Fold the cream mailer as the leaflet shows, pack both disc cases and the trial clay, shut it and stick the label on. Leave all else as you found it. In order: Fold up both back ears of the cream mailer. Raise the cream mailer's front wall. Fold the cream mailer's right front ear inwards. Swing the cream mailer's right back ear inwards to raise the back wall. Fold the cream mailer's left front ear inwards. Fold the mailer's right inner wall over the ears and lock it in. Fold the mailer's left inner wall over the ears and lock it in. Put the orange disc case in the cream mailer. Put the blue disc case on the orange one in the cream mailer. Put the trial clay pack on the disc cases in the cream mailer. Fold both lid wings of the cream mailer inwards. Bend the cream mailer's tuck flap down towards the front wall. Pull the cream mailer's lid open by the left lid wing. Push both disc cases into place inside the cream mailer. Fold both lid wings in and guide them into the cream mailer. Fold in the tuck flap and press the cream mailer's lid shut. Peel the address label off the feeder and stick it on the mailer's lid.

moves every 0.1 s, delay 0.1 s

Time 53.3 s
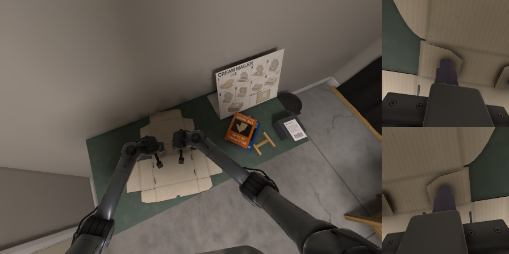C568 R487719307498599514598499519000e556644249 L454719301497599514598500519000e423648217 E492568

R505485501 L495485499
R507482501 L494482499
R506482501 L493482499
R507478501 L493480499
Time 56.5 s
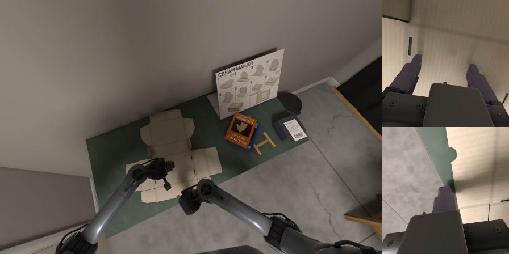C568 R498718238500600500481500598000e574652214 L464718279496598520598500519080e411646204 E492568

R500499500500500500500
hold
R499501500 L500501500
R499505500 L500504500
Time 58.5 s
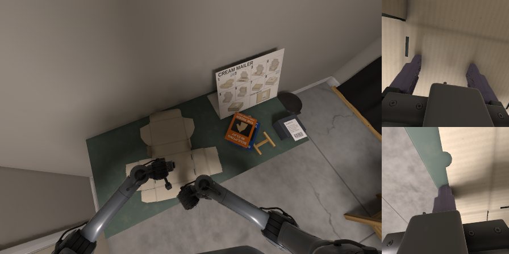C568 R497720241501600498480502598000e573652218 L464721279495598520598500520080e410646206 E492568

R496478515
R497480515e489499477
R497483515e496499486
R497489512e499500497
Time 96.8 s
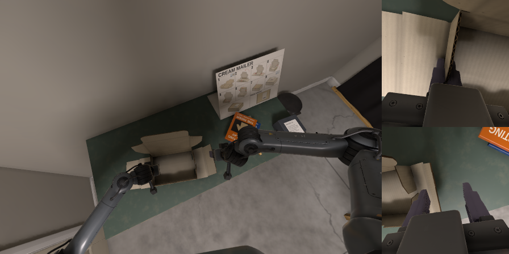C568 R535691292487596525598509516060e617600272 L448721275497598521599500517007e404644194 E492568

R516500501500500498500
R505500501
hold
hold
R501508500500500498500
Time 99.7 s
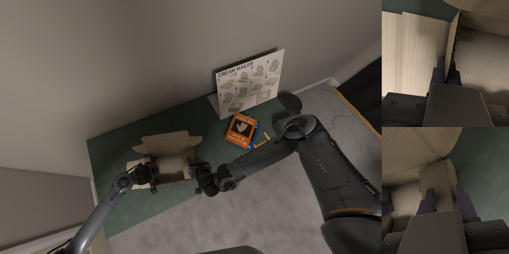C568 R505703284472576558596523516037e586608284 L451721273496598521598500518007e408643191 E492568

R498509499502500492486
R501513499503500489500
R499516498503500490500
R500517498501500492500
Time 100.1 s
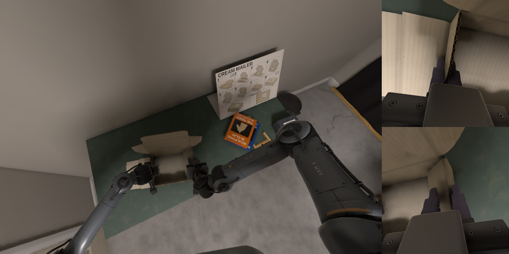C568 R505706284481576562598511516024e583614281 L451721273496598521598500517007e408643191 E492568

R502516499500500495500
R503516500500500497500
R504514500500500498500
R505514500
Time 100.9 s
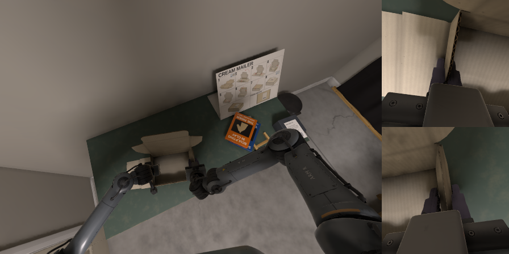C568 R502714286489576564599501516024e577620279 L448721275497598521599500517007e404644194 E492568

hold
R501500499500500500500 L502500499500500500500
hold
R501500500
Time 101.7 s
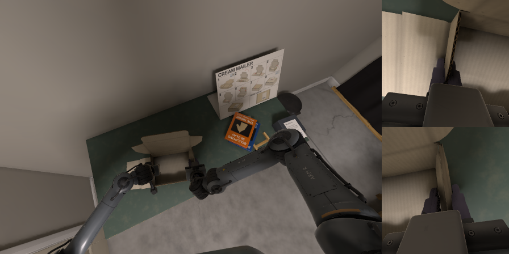C568 R502714286488576564599501516024e576620280 L449721275497598521599500517007e404644194 E492568

R505503501501501492500
R507503502501501488504
R507503502502501486504 L499501500
R507503502502501486500
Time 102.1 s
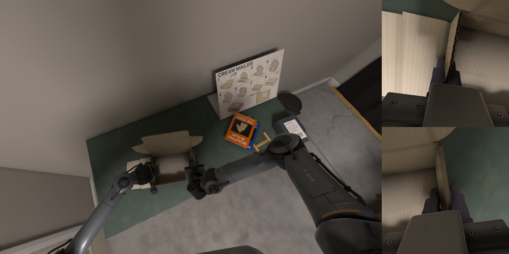C568 R504715286498576565598489516023e577625275 L449721275497598521599500517006e405644194 E492568

R507504502502501488500
R506506501502501490500
R505510501
R504514501 L499500499500500500540
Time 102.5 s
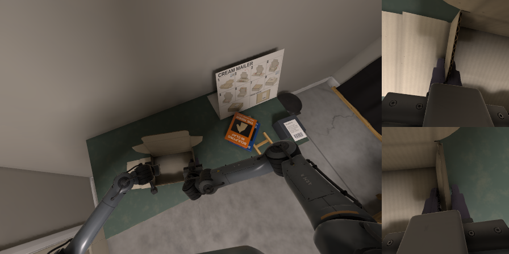C568 R508715284507575566596477516023e579628270 L452721273496598521598500518006e408643191 E492568

R503517501 L499500499500500500540
R503519501 L498499499500501500540
R503520501501500497504 L498499498500501500540
R503521501 L497499498499501500527
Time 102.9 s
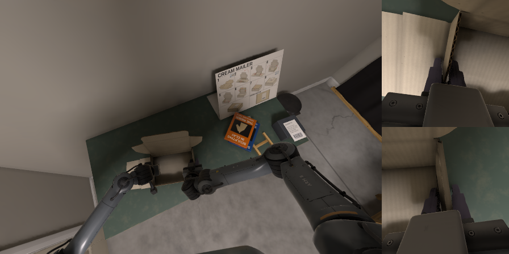C568 R508717284508576565596476516025e579630269 L452721273496598521599500517030e408643191 E492568

R499500499500500500500 L499500499500500500500
R499500499500500500490
hold
hold
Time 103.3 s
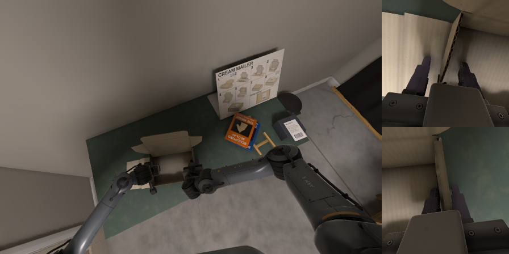C568 R505717286508577563596478515024e577630270 L448721275497598521599500516050e404643193 E492568

hold
R500499501502500500490
R500498501502500502500
R501498502503500503500
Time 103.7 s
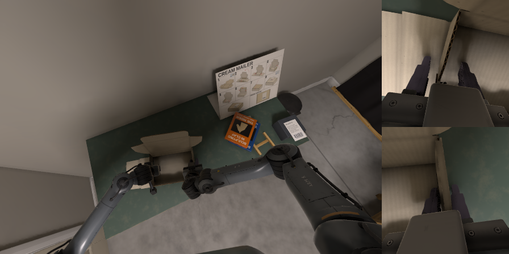C568 R504717286505577563597480516021e577628272 L448721275497598521599500516050e404643193 E492568

R502497503503500504500
R502496503503500503504
R503497502503500502500
hold
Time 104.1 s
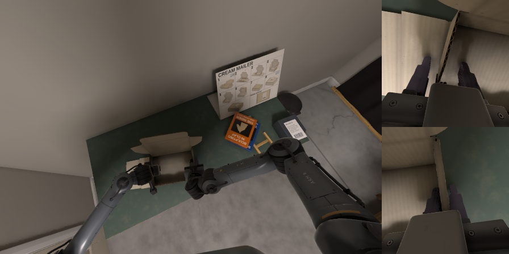C568 R504715286500576564598487516017e578625275 L448720275497598522599500516050e404643193 E492568

hold
hold
R500499500501500500500
hold
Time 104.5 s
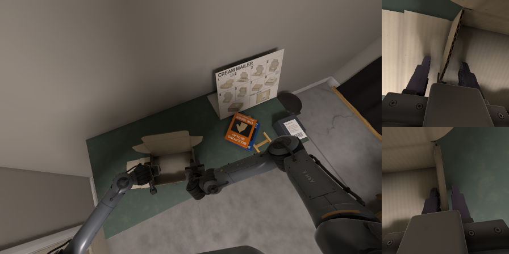C568 R505715286499575566598487516023e577624276 L448721275497598521599500516050e404643193 E492568

hold
hold
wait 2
R499501501
hold
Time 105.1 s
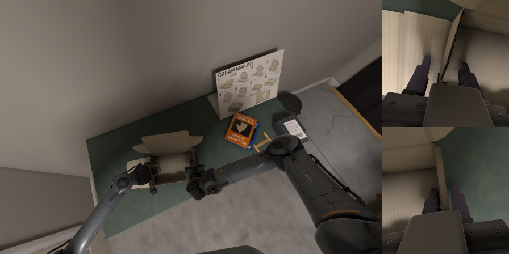C568 R505715286499575566598488516023e577624276 L448721275497598521599500516050e404643193 E492568

R499500500
hold
hold
R501500500501500498496
R502501500501500496500
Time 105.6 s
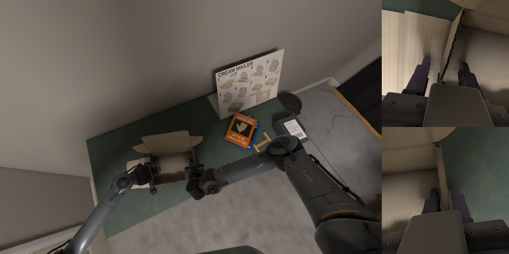C568 R505715287499575566598488516023e577624276 L448721275497598521599500516050e404643193 E492568

R502501501501500494500
R503500501501500493500
R503500501501501493500
R504501501501501492497
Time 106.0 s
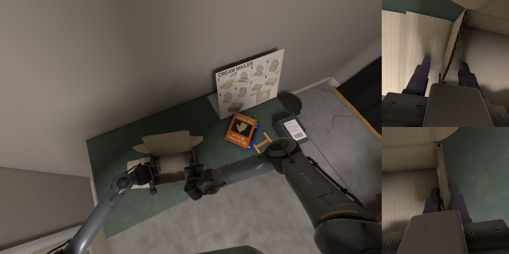C568 R505715287505574567597480515021e576626274 L448721275497598521599500516050e404643193 E492568

R503504500501500493500
R503506501501500495500
R503510501501501496494
R503514501
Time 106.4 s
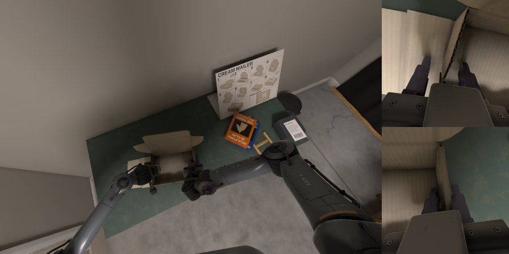C568 R509715285509573568595473516024e578628271 L452721273497598521599500517050e408643191 E492568

R503517501
R503518501
R503519501
R503520501
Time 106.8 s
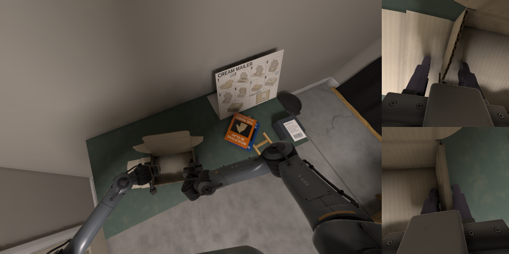C568 R509716285509573568595473516026e577628270 L452721273497598521599500517050e408643191 E492568

hold
R498500499500500500500
R498500499500500500500
L500500499
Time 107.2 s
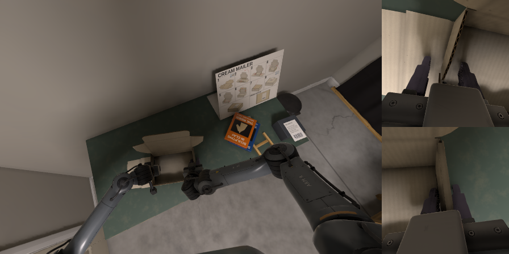C568 R509716284509575566595475516025e579629269 L451721273496598521599500517050e408643191 E492568

hold
hold
R501501500502500498508 L500499500
R501501500501500501500 L501490500
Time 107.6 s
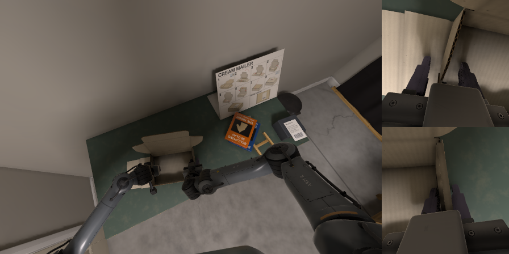C568 R505717287508575566596476516024e576629272 L448721275497598521599500516050e404643193 E492568

R500501500500500505500 L501480499
R500500500500500508490 L502471498499501500500
R500500500500500510500 L501466497500501500460
R500500500500500509500 L496466494503500501460
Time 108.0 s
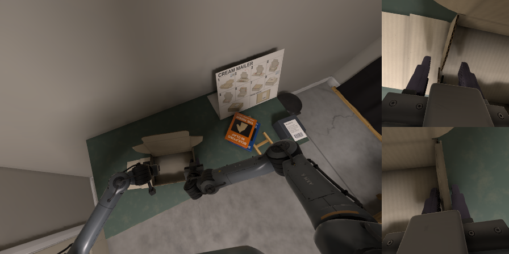C568 R505716287501576565598485515022e577625275 L449710275497598521599500515050e414647188 E492568

R499500500500500507479 L489470490505500502460
R498500500500500505500 L481477487508500502460
R498500501501500503500 L477484486510499502468e427460480
R497500501501500502500 L471489485510499501500e423448483
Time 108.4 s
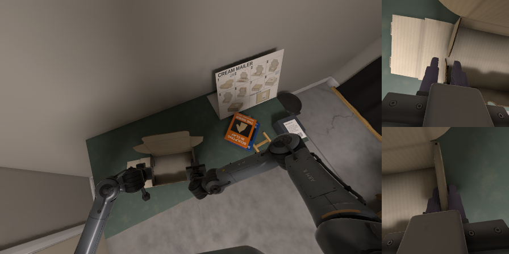C568 R505716286493576564599496516014e577622278 L443698270495595531599500516010e401639179 E492568

L465497487508500500500e433445489
R501501500500501500500 L458507492505500501500
R500502500 L457518499500500500500
R501503500501500500500 L460527506495501499500
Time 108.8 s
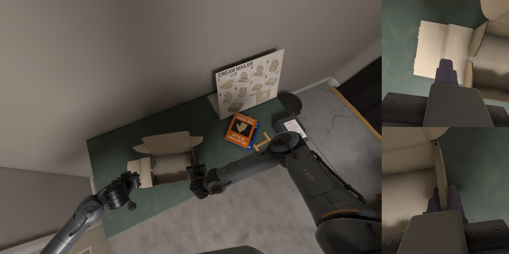C568 R507716284491576564599498516013e581622276 L430699263493592539599500517000e385621172 E492568

L463533511490501498500e503511519
R501504501 L468534512488500498500
L475529511489500499500
L482521508492500499500
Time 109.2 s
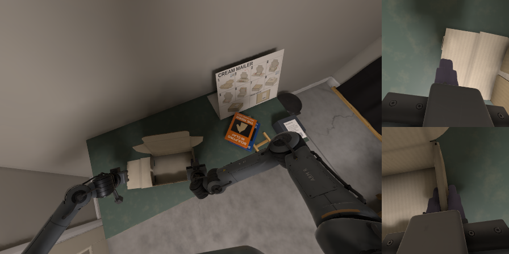C568 R507716284491576564599499516013e581621276 L416711267496596528599500516000e386625179 E492568

L491510504496500499500
L498503501
hold
hold
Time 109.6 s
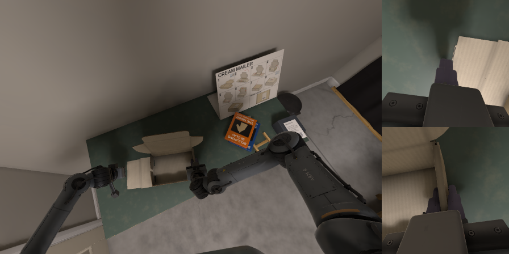C568 R507716284491576564599499516013e581621276 L411717270497598521599499516000e388629185 E492568

L501505500
L502510501
L502512501500501500500
L503511501
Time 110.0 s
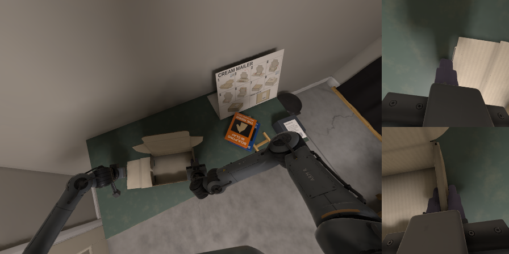C568 R507716284491576564599499516013e581621276 L412720270497598521599500516000e389629185 E492568

L503507501
L505503501
L508503501500500500500
L512503502
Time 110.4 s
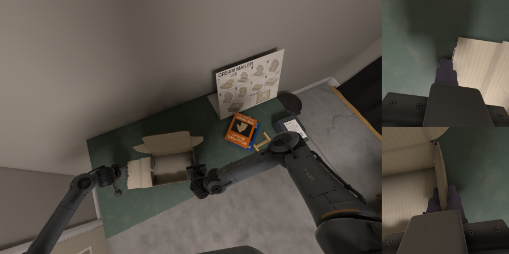C568 R507716284491576564599499516013e581621276 L412722270496598520599501515000e390631186 E492568

L513503502
L513503502
hold
L513502502
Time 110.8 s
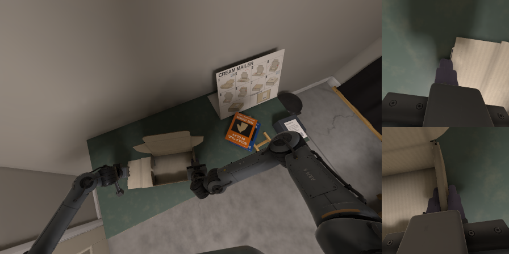C568 R508716284491576564599499516013e581621277 L413722270494598520599503515000e391631187 E492568

L513500501
L513498501
L510493501
L509489500
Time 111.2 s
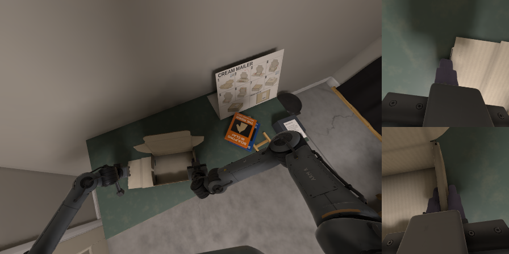C568 R508716285491576564599498516013e581621277 L414720271494598520599502515000e391632187 E492568

L511486500
L513484500
L515483501
L517484501
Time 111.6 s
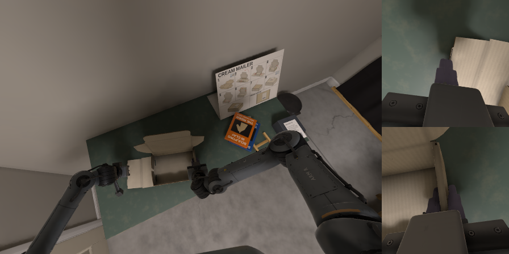C568 R508716285491576564599498516013e581621277 L416714271495598520599502515000e391631187 E492568

L517486501
L515490501
L511496500
L506500499
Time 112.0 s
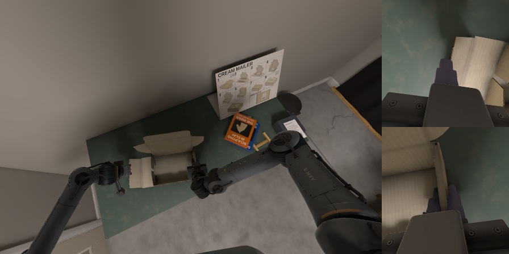C568 R508716285491576564599498516013e581621277 L421708272495598521599502515000e392633188 E492568

L499503498501500497500
L494504497501500496540
L494508497502499495540
L496511498504499494540
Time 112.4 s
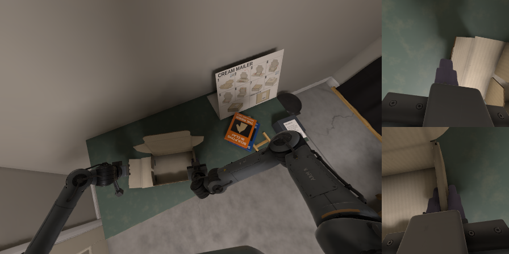C568 R508716285491576564599498516013e581621277 L419710271499597523599497515000e390631185 E492568

L500514499504500494540
L506516499503501495540
L510514499502500496527
R500503499
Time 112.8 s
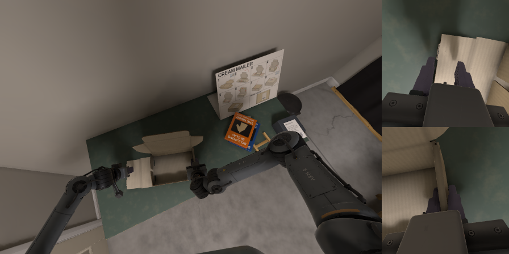C568 R507716285491576564599499516013e580621277 L419715271505596527598490515045e390630182 E492568

L498499500500500500500
hold
hold
L502506499
